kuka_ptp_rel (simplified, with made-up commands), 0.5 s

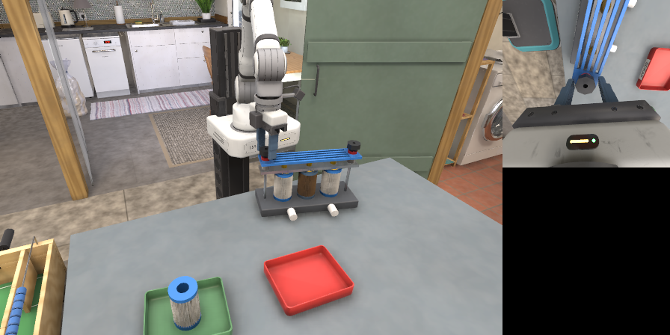R joints 22 20 100 0 60 -114, 536 -192 189, 0 0 -100, 100 3 0, 46. Torso joints 494. Camera 1187 -577 583, -76 40 -51, 46 89 0

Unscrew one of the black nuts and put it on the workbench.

PTP_REL {A1 0.15, A2 -0.04, A3 -0.02, A4 0.27, A5 0.08, A6 61.19}
